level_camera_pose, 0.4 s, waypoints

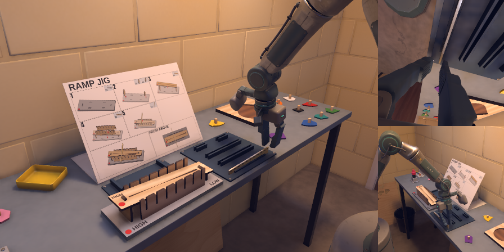R 270 463 886, 19 97 17, -67 1 74, 19. Camera 505, 1 42 91, 100 -1 0
R567616472519597517433501574019

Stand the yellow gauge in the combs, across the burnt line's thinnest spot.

R568622471519597517432501574019
